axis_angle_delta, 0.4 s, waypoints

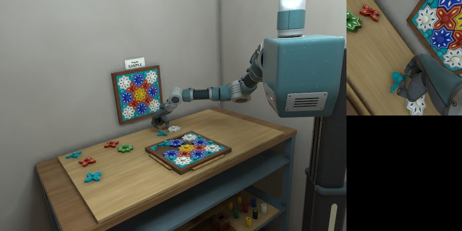R 562 -480 42, 0 0 -100, 91 -41 0, 11, tips 18 28 106, 17 66 108, 7 44 74, -10 40 66, -21 39 59. Base. Camera 292 830 580, 14 -93 -33, -99 -12 -8

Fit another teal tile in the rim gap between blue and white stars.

position: -0.1 0.1 -2.1; rotation: -0.76 0.65 -0.02 0.5; gripper: 0.6; thumb: 0.0 0.3 0.0; index: 0.1 -0.3 -0.1; middle: 0.0 0.0 -0.1; ring: 0.0 0.0 -0.2; little: 0.0 0.0 0.0
base: 0.0 0.0 0.0
